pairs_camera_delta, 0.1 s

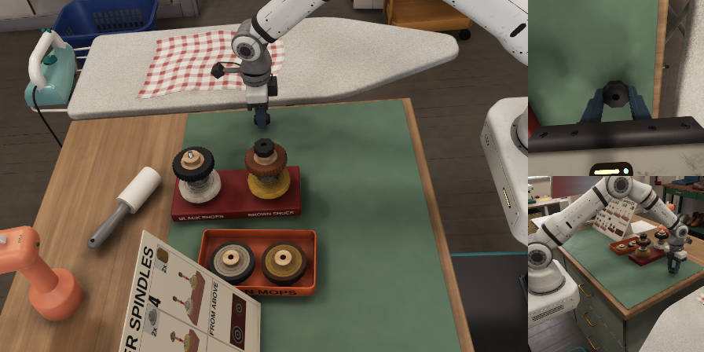R -5 -144 1255, 10 64 76, 2 -77 64, 36. Base. Camera 903, -10 -64 -76

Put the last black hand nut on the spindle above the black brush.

position x=-8 y=-20 z=-36 rotation rx=-0.4 ry=-3.4 rz=-4.4 grip=-10 | base forward=+0 left=+0 turn_left=+0.0
